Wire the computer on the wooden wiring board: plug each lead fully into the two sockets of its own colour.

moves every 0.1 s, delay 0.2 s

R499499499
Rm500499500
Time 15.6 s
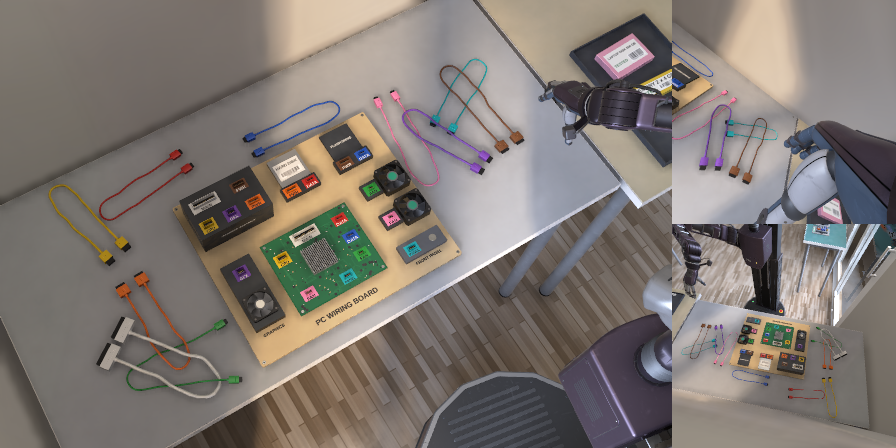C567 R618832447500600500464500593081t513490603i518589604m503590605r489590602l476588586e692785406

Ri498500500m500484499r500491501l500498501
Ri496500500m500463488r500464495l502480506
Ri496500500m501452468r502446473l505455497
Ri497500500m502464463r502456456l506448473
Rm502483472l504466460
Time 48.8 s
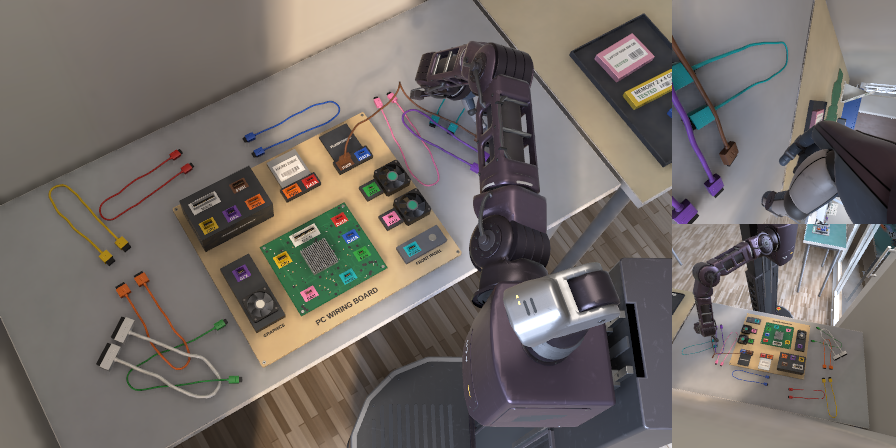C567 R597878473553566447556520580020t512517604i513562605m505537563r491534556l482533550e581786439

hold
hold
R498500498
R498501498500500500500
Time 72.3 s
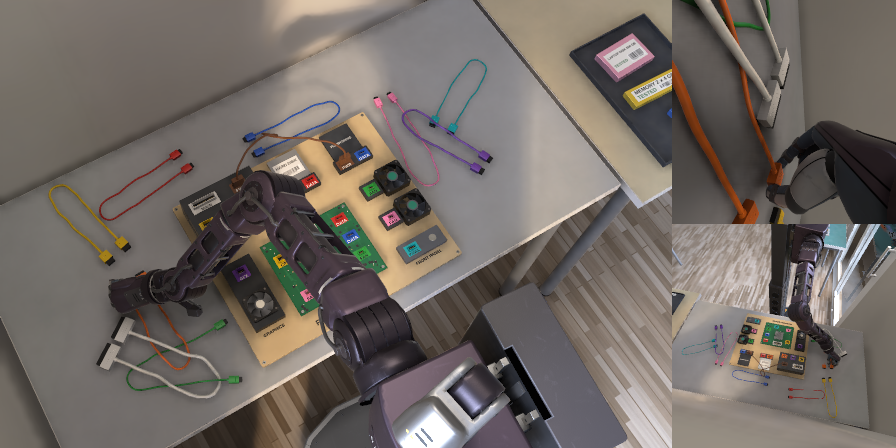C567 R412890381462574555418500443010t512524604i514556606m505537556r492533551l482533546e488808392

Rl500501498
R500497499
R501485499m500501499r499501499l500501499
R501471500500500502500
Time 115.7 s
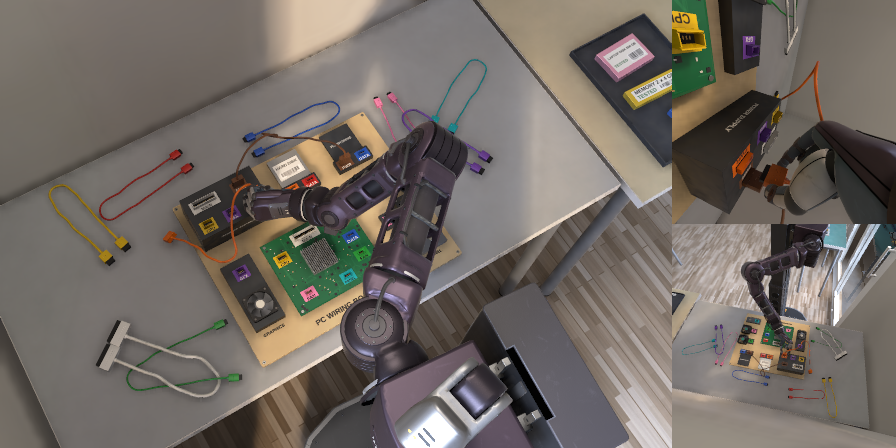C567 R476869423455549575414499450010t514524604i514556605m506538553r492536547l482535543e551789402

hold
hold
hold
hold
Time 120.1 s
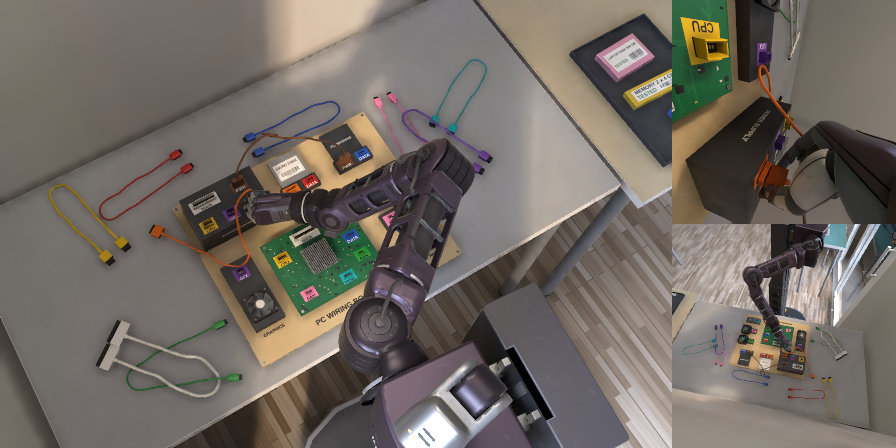C567 R476874423453552571415496447010t512524604i513555605m506538553r492536547l482535543e556798399

R499506501t504516495i502483494e499508499
R499505501t505519494i503481493e500505499
Rt507521493i504479492
Rt507523492i504477491
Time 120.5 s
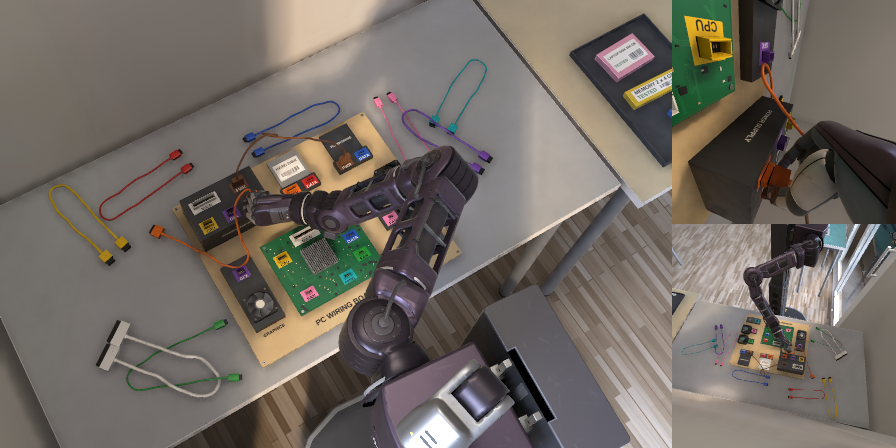C567 R476875423453551572415496448009t510524604i513555605m506538553r492536547l482535543e557800398

Rt506520494i503480493
R499502500t503508498i500491498
R500499500t500499500i499500500e496494503
R500498500500500500500t500497500i500502500e496494503
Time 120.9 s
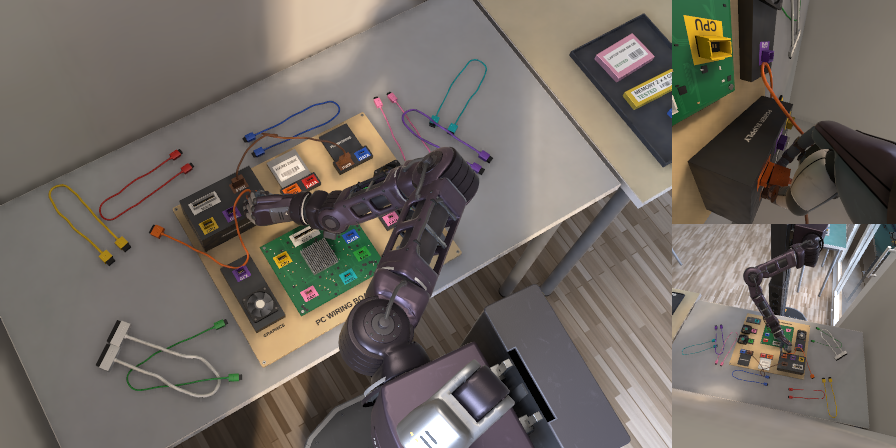C567 R476874423453551572415495448009t510525604i513555605m506538553r492536547l482535543e558800398

Rt500496500i500504500
R499495498501500500500
R500490497502500498500e497488503
R501487498503501498500t500497500i500500499m500500501r500499501l500499501e493484505
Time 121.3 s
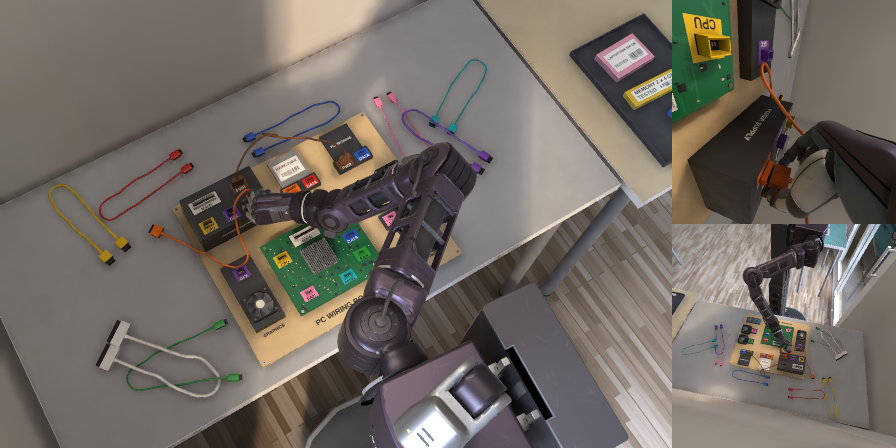C567 R476874424453551572415495448014t510522604i513559605m506538553r492536547l482535543e557799398

R500487499503501498500t501497500i500500499m500499504r500498502l500500502e493482505
R504491501i500500501l500500501e496486503
R508496503501500499500t502499501i500501501m500499504r500498502l500500502e499491501
R508499503t502499501m500500504r500500504l501498503e501494500
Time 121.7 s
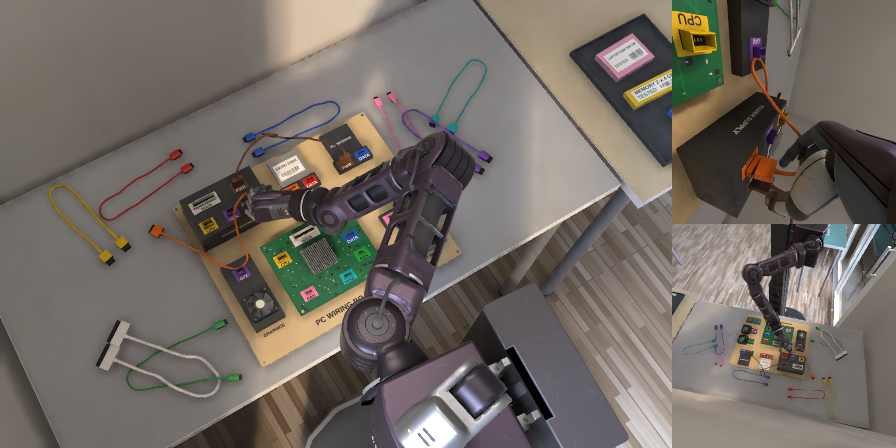C567 R476869424455550574414500449017t510519604i513560604m506537555r492534548l481535544e555793400

Ri500501500m500500504l500499503
Rm500500504r500500503
Rl500500501
Rr500500503l501499503
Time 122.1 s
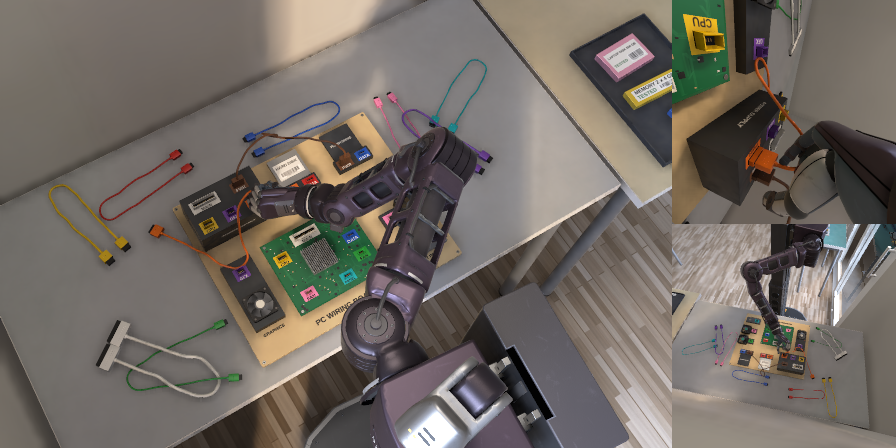C567 R479869425456550574414500449019t512517605i513562605m506536561r492534552l482534547e555790400

hold
Rt500510500i500490500
Rt501509498i501491498l500499500
Rt500502500i500497500l500499500
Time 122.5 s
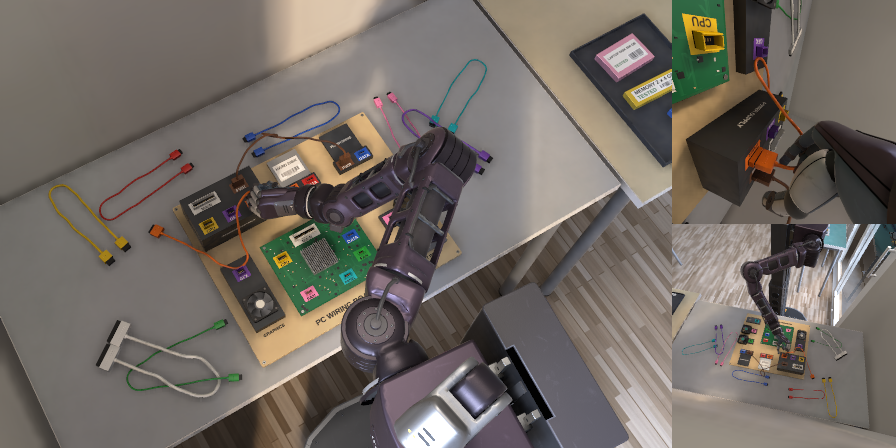C567 R479869425456550574414500449017t512519605i512560606m506536562r492534555l482533550e555790400

Rt500503500i500495500l500500499
Ri500497501l500501500
Ri500494500
Rt501506499i502491498
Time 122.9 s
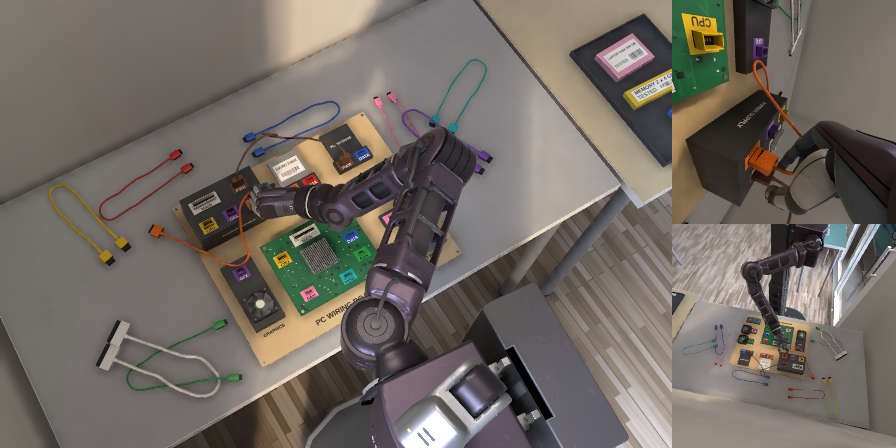C567 R479869425456550574414500449008t512525604i512554606m506536562r492534555l482533550e555790400

Rt502521492i504476490m500500498r500500498l500500498
Rt500503499i501494498m499500500r499500500l500499500
R501502498t500496501i499504501e495499502
R502504498t499493502i497504501r500500501l500500501e495500502
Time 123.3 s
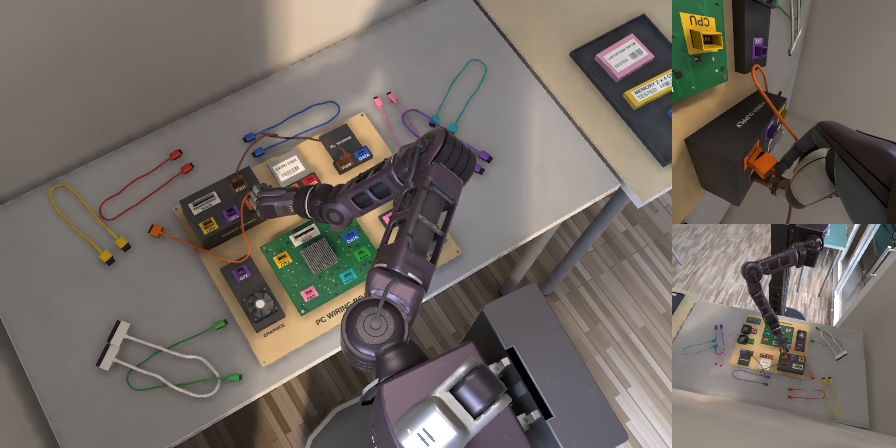C567 R479868425455550574414500449000t513533603i515547604m506536561r492534555l482533549e555790400

R501505499t500501500i500498499
R501506499t500499501i500500501
R501507500i500499500e504508498
R501509500i500498500e505513497
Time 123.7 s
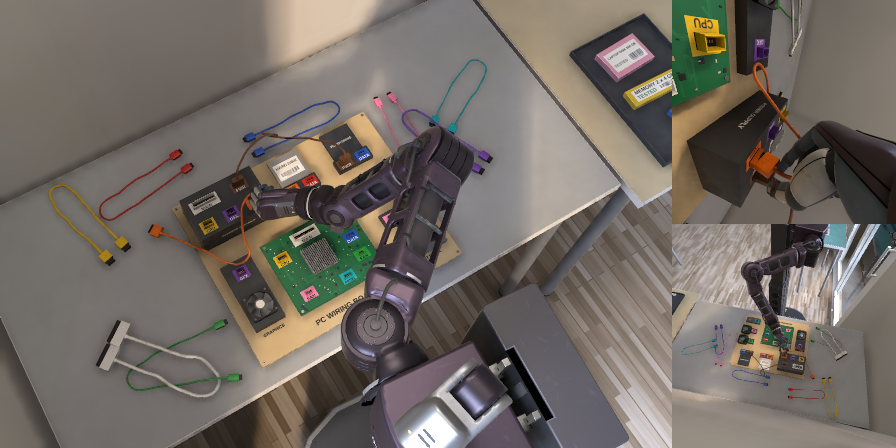C567 R479869425455549575414500449002t513529604i513552606m505537562r492534555l482533550e554790401

R502509500i501496499e505511497
R502510500i501494499e503508498
Re501506499
Ri502491498
